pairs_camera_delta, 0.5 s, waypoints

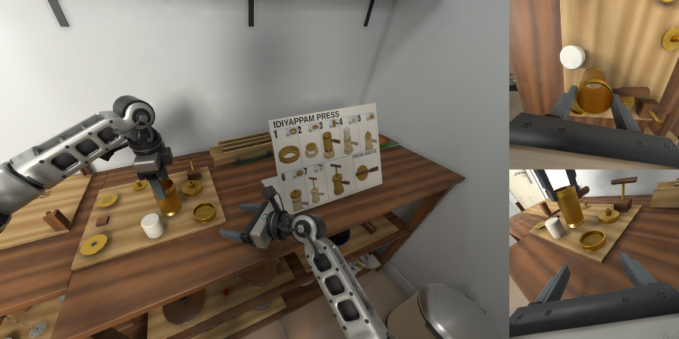R -54 140 523, -81 7 58, 46 -54 71, 88. L -253 47 520, -1 79 61, -23 -60 77, 58. Base. Camera 482, 0 -80 -61

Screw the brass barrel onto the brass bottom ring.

R: position x=+0 y=+0 z=+0 | L: position x=+90 y=-3 z=-3 rotation rx=-0.2 ry=-2.5 rz=-2.3 grip=-10 | base forward=+0 left=+0 turn_left=+0.0
